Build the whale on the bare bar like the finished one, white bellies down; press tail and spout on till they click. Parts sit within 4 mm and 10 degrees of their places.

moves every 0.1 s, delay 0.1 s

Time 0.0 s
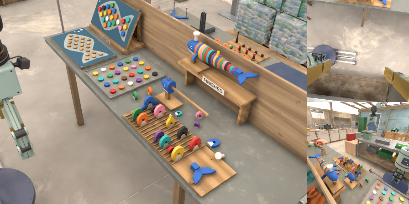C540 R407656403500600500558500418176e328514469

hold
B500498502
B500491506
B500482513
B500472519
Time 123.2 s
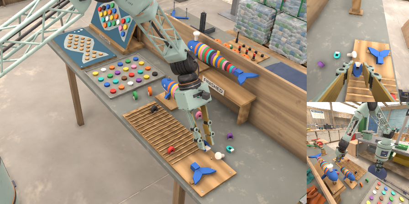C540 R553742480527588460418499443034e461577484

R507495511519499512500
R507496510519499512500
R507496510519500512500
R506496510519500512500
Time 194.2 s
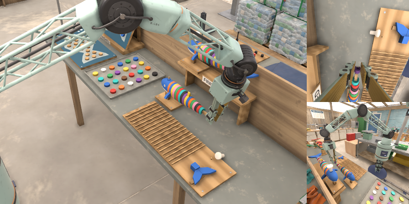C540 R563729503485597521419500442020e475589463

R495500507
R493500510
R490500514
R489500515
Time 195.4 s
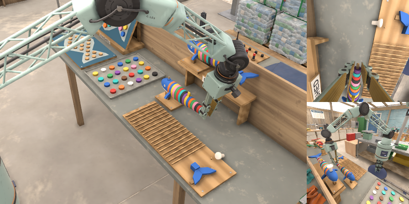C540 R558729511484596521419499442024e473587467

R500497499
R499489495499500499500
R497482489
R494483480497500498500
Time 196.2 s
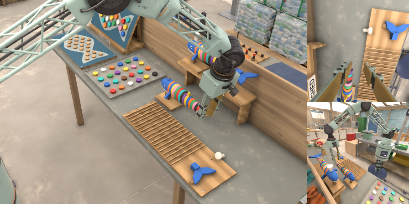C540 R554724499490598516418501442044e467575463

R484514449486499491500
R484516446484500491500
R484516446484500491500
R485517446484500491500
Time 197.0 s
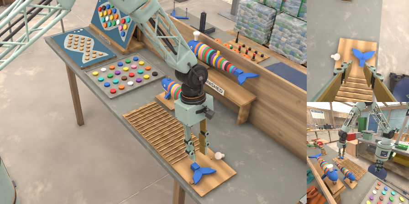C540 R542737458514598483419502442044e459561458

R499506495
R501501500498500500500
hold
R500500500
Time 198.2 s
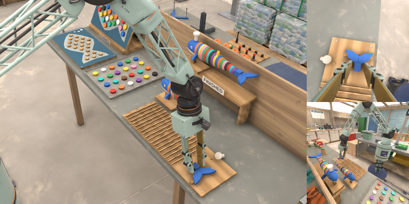C540 R541747454515597479419500441044e463568458

R500500500500500500460
R500500500500500500460
R500501500500500500460
R500500500500500500460
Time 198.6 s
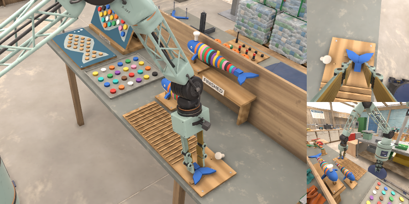C540 R541747454515597479419500441037e463568458

R500501500500500500470
hold
R500499501
R503490508
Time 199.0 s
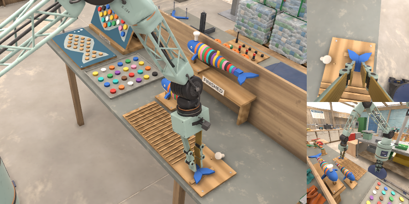C540 R541747454515597479419500441019e463568458

R508480516
R514476530
R518480541
R521483547
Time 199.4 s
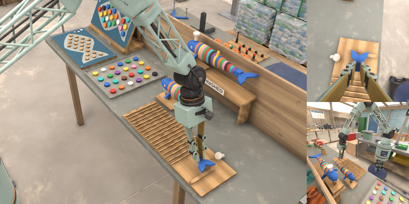C540 R545740463515597479419500441015e461565462

R522484548
R522485548
R522486548501500499500
R522485548
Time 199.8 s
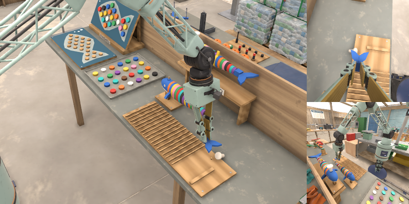C540 R554733483514597478419498441014e461569473

R521486546501500498500
R518489539
R514491530
R508494517
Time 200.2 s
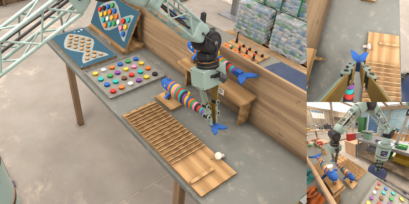C540 R562727501514597478419499442014e461575482

R503499506
hold
hold
R496500505500500499500
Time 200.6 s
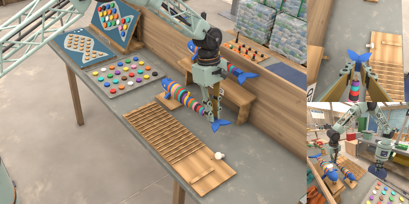C540 R563727503515597479419500442019e461576484

R493500510498500499500
R492500512
R493500510
R494500507
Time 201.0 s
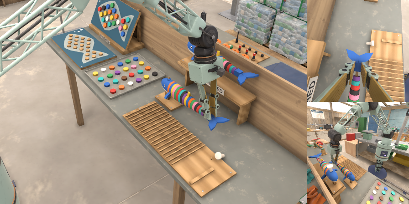C540 R560727507517596477419500442022e460576487

R492500509
R493501509
R493501509
hold
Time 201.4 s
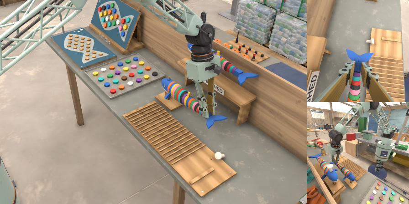C540 R558726510517596477419500442022e458575489

R495501506
hold
hold
R494501507
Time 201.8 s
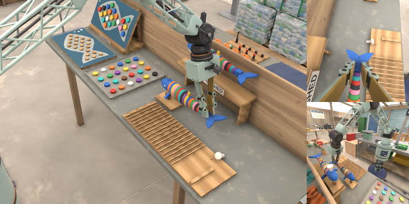C540 R558726510517595476419500442023e458575490

R492501509
R492502509
hold
hold
R497501502
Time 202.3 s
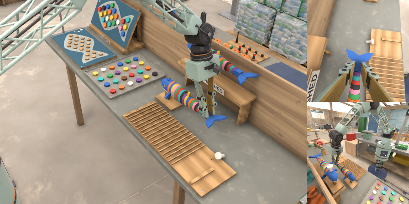C540 R558726510518595476419500442023e458575490

R502501497
R502500496
hold
hold
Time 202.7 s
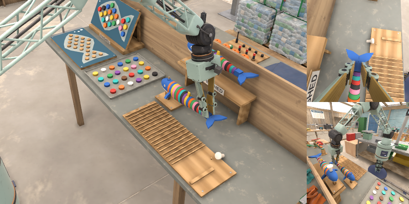C540 R558726510516596478419500441023e458575489

R500499500499500500529
hold
R501498499
R501497499
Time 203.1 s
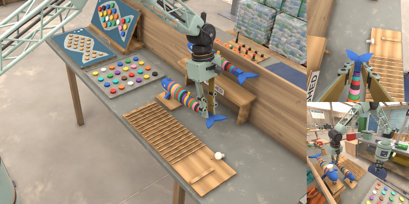C540 R559726509516596477419500442033e458575489

R502491493501503499500
R503485485503506498500
R504484478505511497500
R504488476507515496500
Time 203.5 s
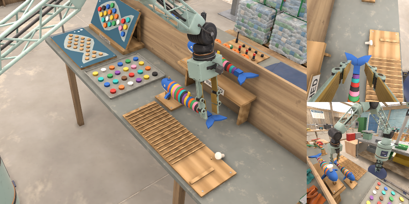C540 R559723506517596478417502445052e458572486

R505493475508517496500
R505493477508517496500
R505494478508517496500
R503496480508517497500
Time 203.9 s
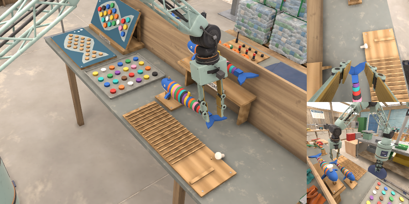C540 R561719496518597484407512466052e457566477

R504495480508517497500
R504496481509517497500
R503498480509517497500
R504499481509517498500
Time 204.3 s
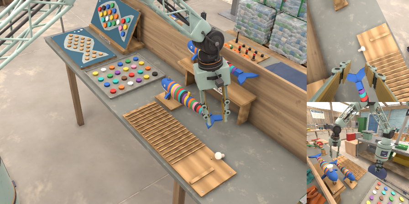C540 R563717488520598491402519492052e457562469

R504500482508517498500
R504501482508517498500
R503503482509517499500
R503506482509517499500
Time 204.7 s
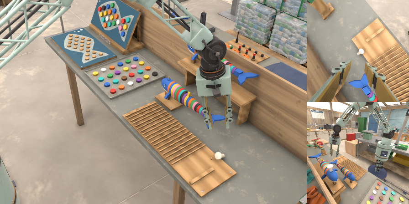C540 R565717481522598498404522518052e457560461

R503511484509517499500
R502513486509517499500
R503515487509517500500
R502517489509517500500
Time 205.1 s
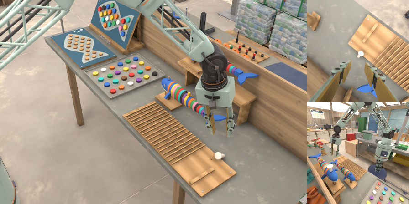C540 R566721474523597505412519544052e459560454

R502519491509517501500
R502521493509517501500
R501524495510517501500
R500525496509516501500
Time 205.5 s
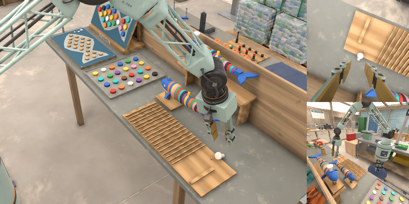C540 R567728470524596511426510566052e463564449

R500523497508514501500
R501520499506511500500
R500512500504506500500
R500503500
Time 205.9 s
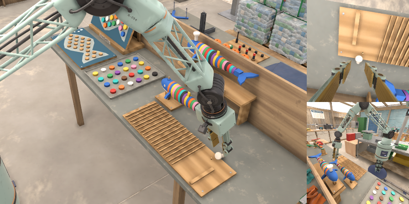C540 R567738469525595517441501581052e467570446

hold
hold
R500510500
R500520500
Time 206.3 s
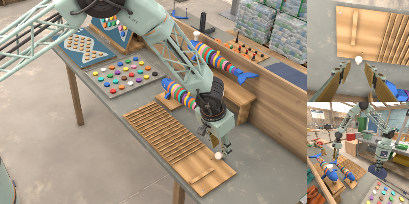C540 R567739469526595518443500582052e467570445

R500526500
R500521500
R500511500
hold
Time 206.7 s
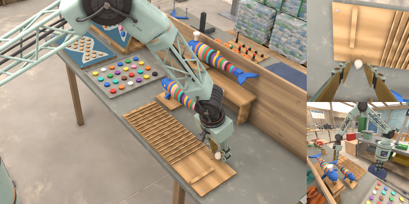C540 R567747469526595518442500582052e471576446

hold
hold
R500500500500500500460
R500500500500500500460
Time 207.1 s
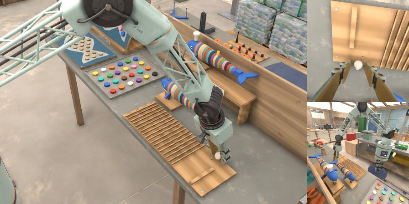C540 R567749469526595518442500582052e471576446

R500500500500500500460
R500500500500500500460
R500500500500500500465
hold
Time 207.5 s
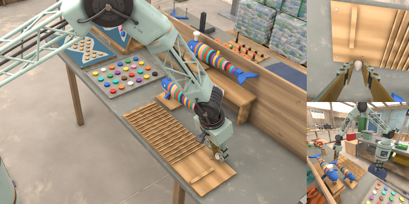C540 R567749469526595518443500582029e471576446

hold
hold
R500497500
R499482500499499501500
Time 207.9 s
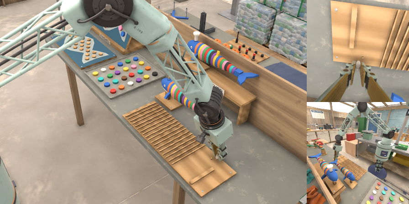C540 R567749469526595518443500582016e471576446

R498465503497497503500
R496451509495494506500
R492448517492491510500
R487452527491489513500
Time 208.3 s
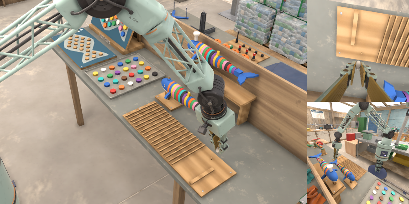C540 R566736470522596516439501579015e467570447

R482459535490488514500
R479471542490487514500
R477480547490486514500
R476485549490485513500
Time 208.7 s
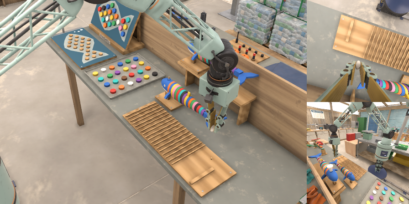C540 R559719484503600506427498568015e462566459

R476489550490485513500
R475488551490485511500
R475489552490484510500
R474489553489484508500
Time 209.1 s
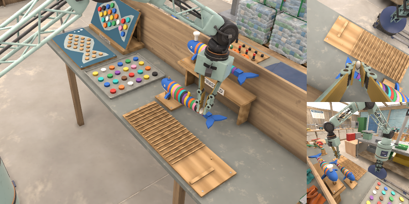C540 R550713503488599491415494552015e462573477

R474488553489484507500
R474488553488483505500
R474488553487483503500
R474488554487484501500
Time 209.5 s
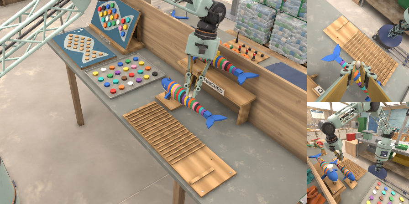C540 R539708524483595473405492532015e458580497

R474488554486484499500
R474487554486484498500
R474490554486485498500
R474495553487487498500
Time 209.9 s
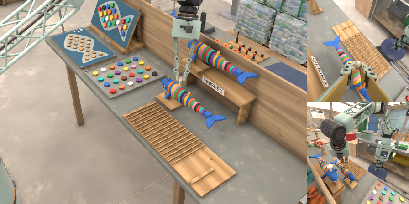C540 R529703546493588454401497511015e448586519

R475501551487488498500
R480513540489490499500
R488522526492493499500
R495519511496497500500
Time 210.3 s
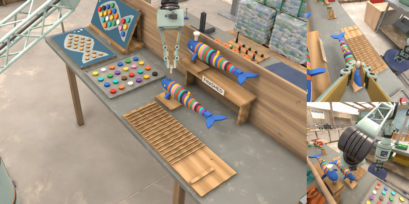C540 R519702566504579439400500494015e438597538

R498508504499499500500
hold
hold
hold
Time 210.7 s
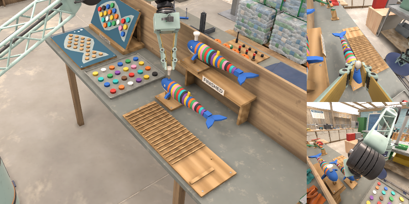C540 R518707569506576436400500491021e436603542

hold
R500506500501500499500
R499511499502500497500
R499512499
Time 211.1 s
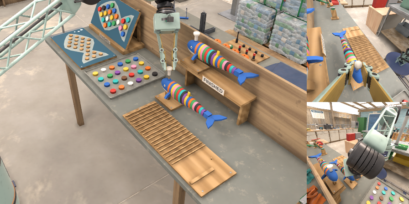C540 R518708569507577436400501491026e436603542

R500508500
R501506501
hold
hold
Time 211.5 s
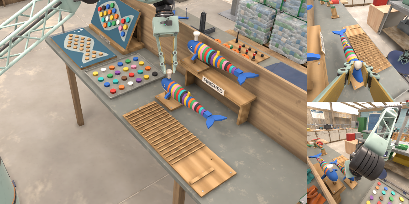C540 R518712569508577437400503491028e436602542

hold
R500504500
R500508500
R500511500
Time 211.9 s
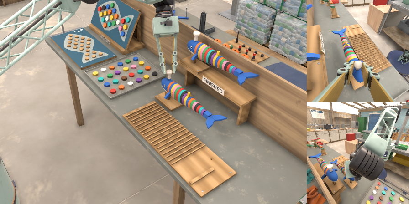C540 R518712569508578438400503491028e436602542

R500512500
R500513500
hold
hold
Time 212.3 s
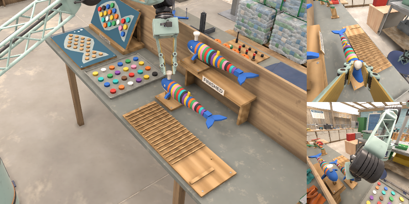C540 R518713569508577436400503491028e436604543

R500505500
R500500500
R500498500
hold
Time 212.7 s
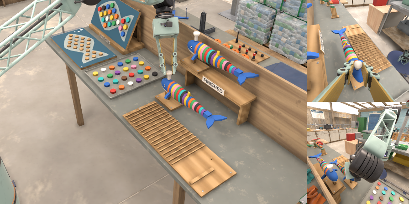C540 R518713569508577437400503491028e436604542

hold
R500498500500500499540
R500497500500500499540
R499496500500500500540
